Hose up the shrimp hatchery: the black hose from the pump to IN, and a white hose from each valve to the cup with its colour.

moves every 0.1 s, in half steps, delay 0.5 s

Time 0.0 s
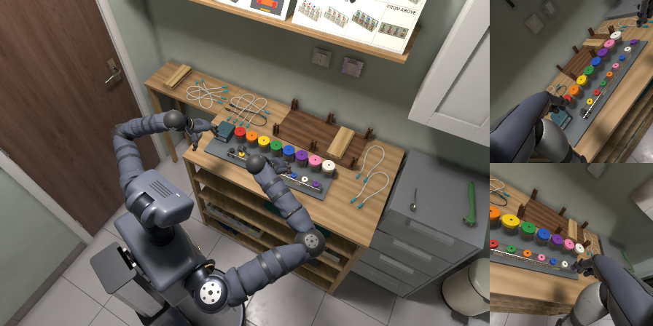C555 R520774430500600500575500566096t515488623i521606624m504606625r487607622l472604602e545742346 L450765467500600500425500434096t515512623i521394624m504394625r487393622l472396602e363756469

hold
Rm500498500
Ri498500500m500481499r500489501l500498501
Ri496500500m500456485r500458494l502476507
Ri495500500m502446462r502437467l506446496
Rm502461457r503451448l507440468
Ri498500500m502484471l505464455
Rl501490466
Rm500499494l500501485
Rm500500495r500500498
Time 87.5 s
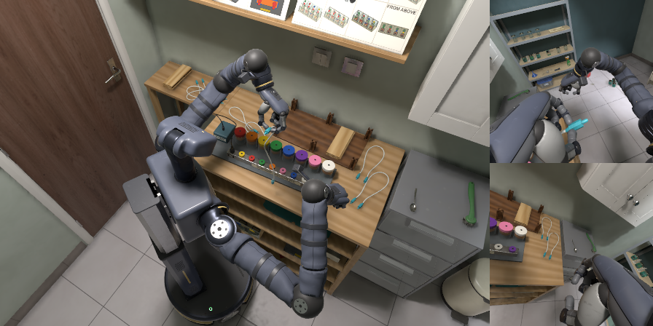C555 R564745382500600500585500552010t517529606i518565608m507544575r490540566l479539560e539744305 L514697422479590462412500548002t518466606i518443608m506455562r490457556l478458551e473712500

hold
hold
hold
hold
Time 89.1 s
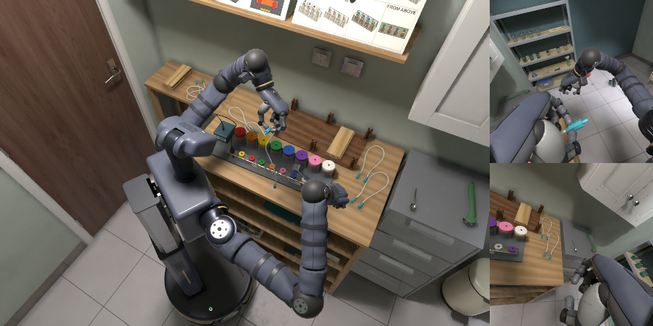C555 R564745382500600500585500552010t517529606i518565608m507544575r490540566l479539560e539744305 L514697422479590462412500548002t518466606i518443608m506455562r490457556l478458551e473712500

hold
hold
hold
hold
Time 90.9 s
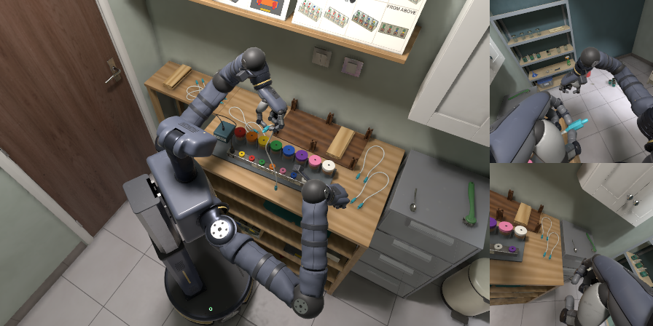C555 R564745382500600500585500552010t517529606i518565608m507544575r490540566l479539560e539744305 L510697426479590462412500548002t518466606i518443608m506455562r490457556l478458551e470712503

hold
hold
hold
hold
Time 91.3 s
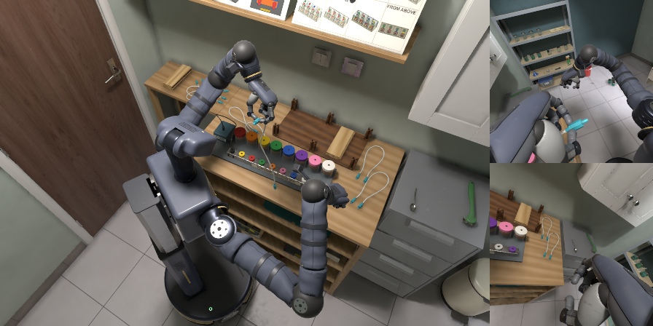C555 R564745382500600500585500552010t517529606i518565608m507544575r490540566l479539560e539745305 L504695431480590462412500548002t518466606i518443608m506455562r490457556l478458551e466713507

hold
Lt502493497
hold
hold
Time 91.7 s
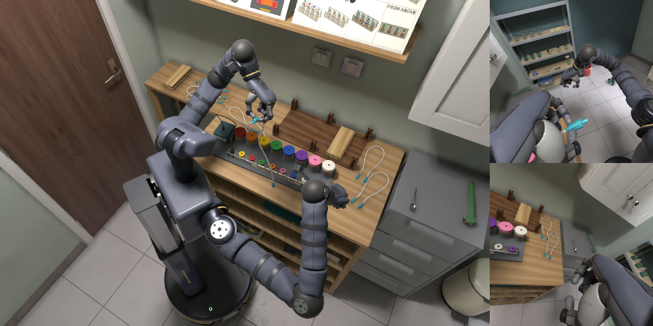C555 R564745382500600500585500552010t517529606i518565608m507544575r490540566l479539560e539745305 L504696432479590462412500548002t518466606i518443608m506455562r490457556l478458551e466713508

hold
hold
hold
hold
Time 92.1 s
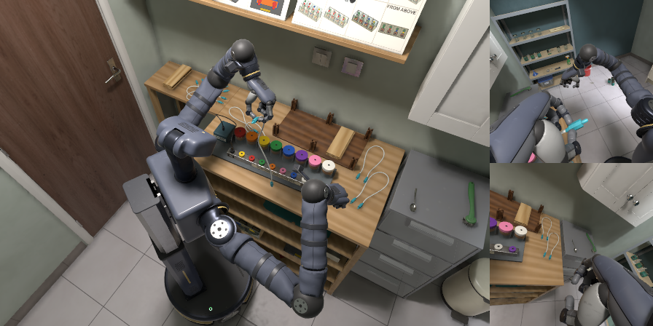C555 R564745382500600500585500552010t517529606i518565608m507544575r490540566l479539560e539745305 L504696431479590462412500548002t518466606i518443608m506455562r490457556l478458551e466713507

hold
hold
hold
hold
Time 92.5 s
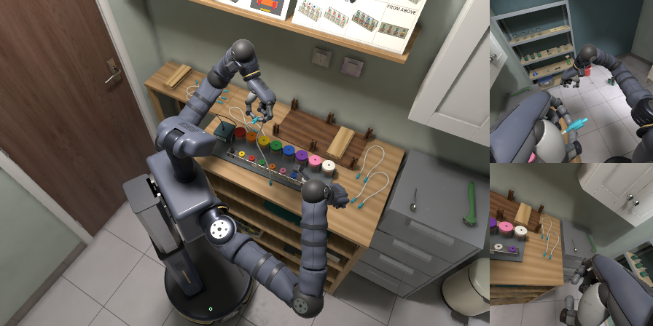C555 R564745382500600500585500552010t517529606i518565608m507544575r490540566l479539560e539745305 L504696431479590462412500548002t519466606i518443608m506455562r490457556l478458551e466713507

hold
hold
hold
hold
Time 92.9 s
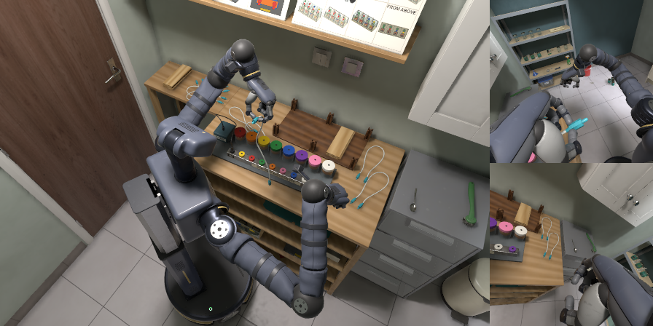C555 R564745382500600500585500552010t517529606i518565608m507544575r490540566l479539560e539745305 L504696431479590462412500548002t519466606i518443608m506455562r490457556l478458551e466713507

hold
hold
hold
hold
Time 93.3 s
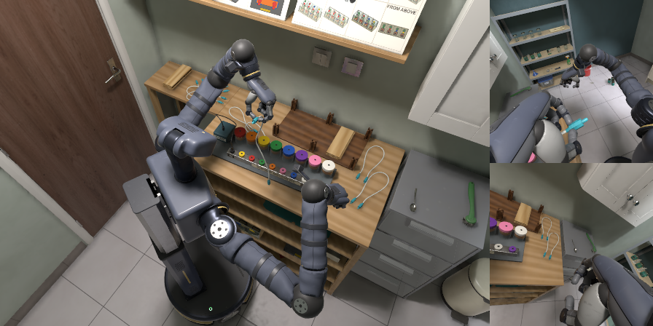C555 R564745382500600500585500552010t517529606i518565608m507544575r490540566l479539560e539745305 L504696431479590462412500548002t519466606i518443608m506455562r490457556l478458551e466713507

hold
hold
hold
hold
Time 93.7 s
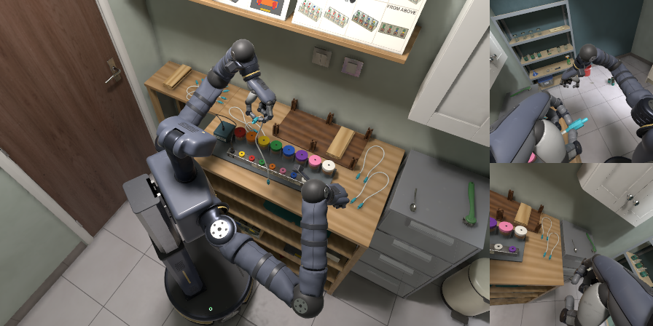C555 R564745382500600500585500552010t517529606i518565608m507544575r490540566l479539560e539745305 L504696431479590462412500548002t519466606i518443608m506455562r490457556l478458551e466713507

hold
hold
hold
hold
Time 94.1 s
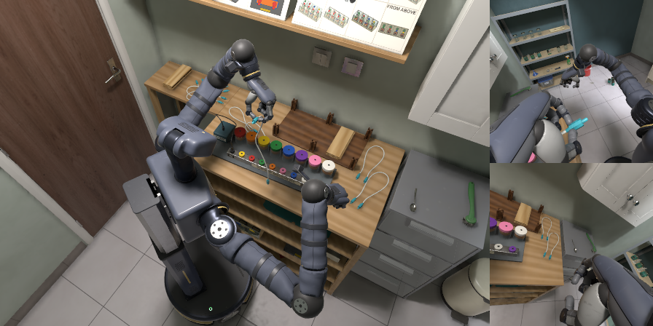C555 R564745382500600500585500552010t517529606i518565608m507544575r490540566l479539560e539745305 L504696431479590462412500548002t519466606i518443608m506455562r490457556l478458551e466713507

hold
hold
hold
hold
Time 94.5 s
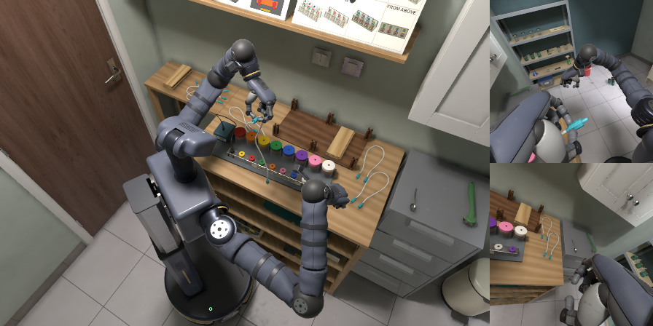C555 R564745382500600500585500552010t517529606i518565608m507544575r490540566l479539560e539745305 L504696431479590462412500548002t519466606i518443608m506455562r490457556l478458551e466713507

Lt500493496
R502502503499498498500
R515510514496492498500
R528520527492484496500
R543530538487476492500
R553538548485468489500
R561546560484462484500
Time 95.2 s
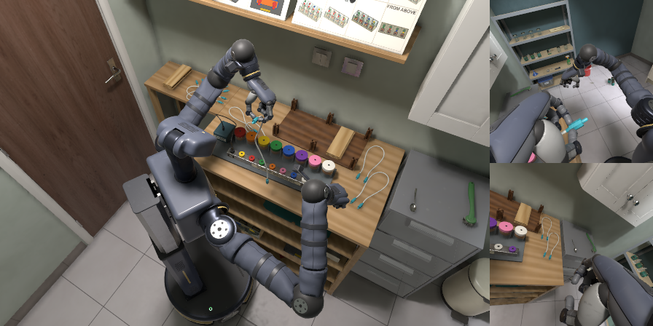C555 R564745383500600500585500553010t517529606i518565608m507544575r490540566l479539560e539745305 L504696431479590462412500548002t518466606i518443608m506455562r490457556l478458551e466713507

R559552564482456478500
R542556564483450475500
R521556558483446473500e510516515
R502556552487446470500
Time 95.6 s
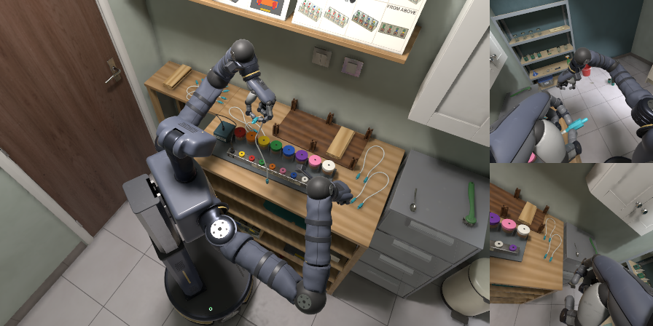C555 R571750388505600493577501564011t517529606i518565608m507544575r490540566l479539560e543746310 L504696431479590462412500548002t518466606i518443608m506455562r490457556l478458551e466713507

R489554547490446468500
R478552545493446469500
R470552541494446467500
R463552538497446468500
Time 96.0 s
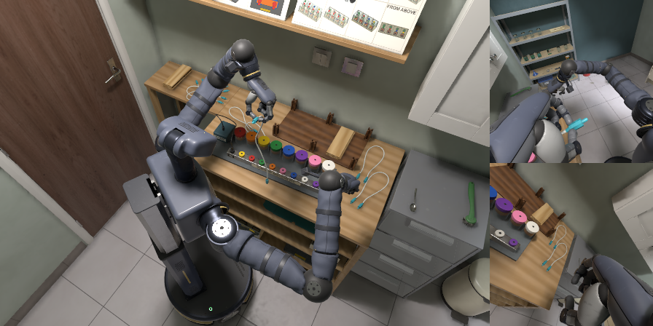C555 R583763403526595485547501588011t517529606i518565608m507544575r490540566l479539560e548750317 L504696432479590462412500548002t518466606i518443608m506455562r490457556l478458551e466713507

R457552537500446468500
R454550535506446469500
R450550533508446470500
R446550530511446470500
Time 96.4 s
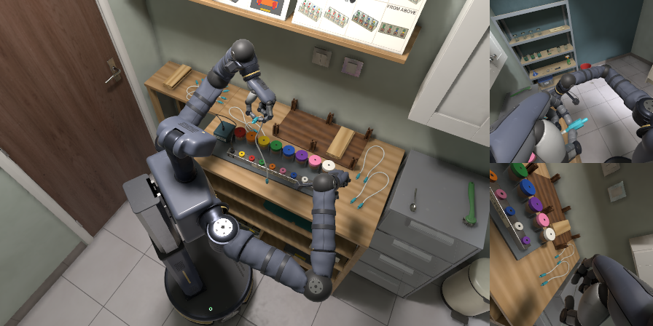C555 R580774413552585494510501600011t517529606i518565608m507544575r490540566l479539560e547754316 L504696432479590462412500548002t518466606i518443608m506455562r490457556l478458551e466713507

R439550528512446472500
R434548524515446473500
R426546520519446475500
R414544516521446478500e482504481
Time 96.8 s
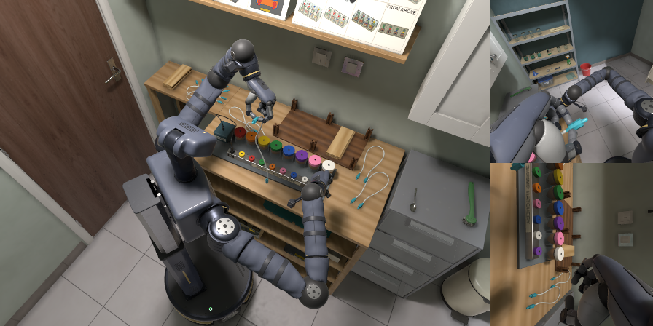C555 R571784422568570520470501595011t517529606i518565608m507544575r490540566l479539560e544760311 L504696432479590462412500548002t518466606i518443608m506455562r490457556l478458551e466713507

R411538513521452481500e491494487
R430524505517466486500e494492492
R448514499511478492500
R454510500508484494500
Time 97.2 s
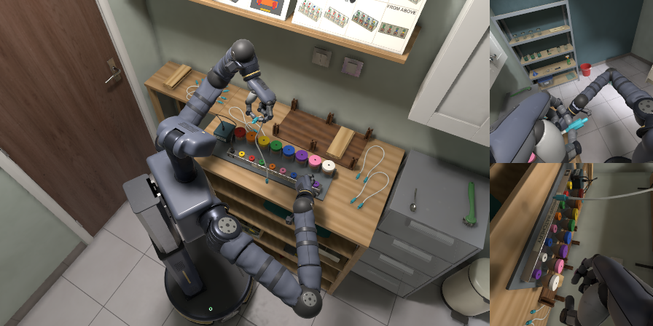C555 R559792428567555550440502580011t517529606i518565608m507544575r490540566l479539560e539763306 L504696432479590462412500548002t518466606i518443608m506455562r490457556l478458551e466713507

R456510499507484495500
R453510499507484495500e497508499 Le501500502
R443510498508480494500e488532494
R427514497511476495500e482548491
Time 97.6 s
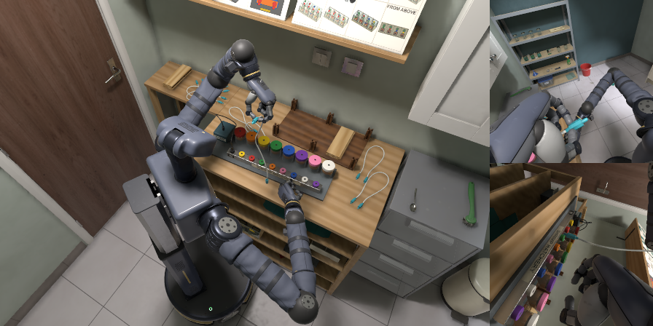C555 R542798430554538575419501558011t517529606i518565608m507544575r490540566l479539560e537762303 L504696432479590462412500548002t518466606i518443608m506455562r490457556l478458551e466713508

R417514499514474493500
R421514509514476493500 Lt499493497
R439514521511480495500
R463514531508486497500e506552530
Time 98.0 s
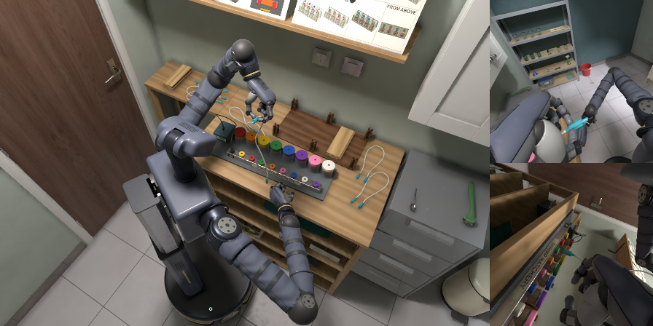C555 R531801430546532583412502548011t517529606i518565608m507544575r490540566l479539560e536764303 L504696432479590462412500548002t518466606i518443608m506455562r490457556l478458551e466713508

R484512530504492499500
R497506517
hold
hold
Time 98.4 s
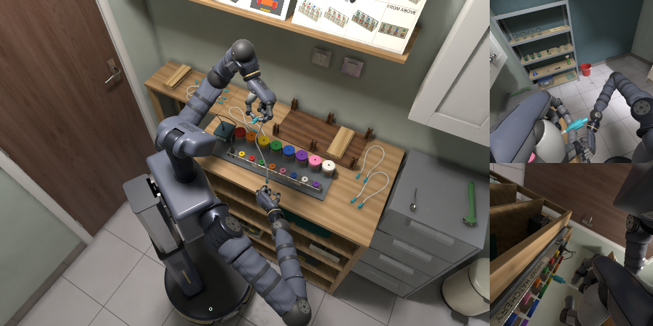C555 R516803431533523592406502534011t517529606i518565608m507544575r490540566l479539560e534776304 L504695431479590462412500548002t518466606i518443608m506455562r490457556l478458551e466713507

hold
hold
hold
hold
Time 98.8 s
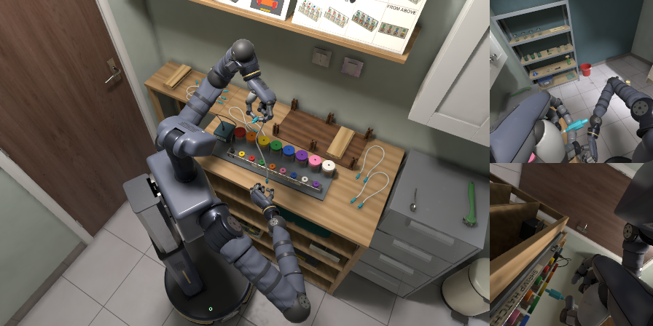C555 R513805436529520594404501529011t517529606i518565608m507544575r490540566l479539560e535781307 L504696432479590462412500548002t517466606i518443608m506455562r490457556l478458551e466713508

hold
hold
hold
hold
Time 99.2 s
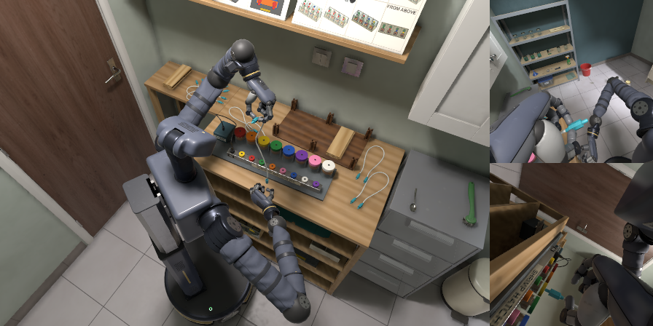C555 R513805436529520594404501529011t517529606i518565608m507544575r490540566l479539560e535781307 L504696432479590462412500548002t517466606i518443608m506455562r490457556l478458551e466713508

R504502512499500498500
R505504525497500495500
R510506535497500495500
R512508538498500497500
R511508536497500499500
R509506530e536470545
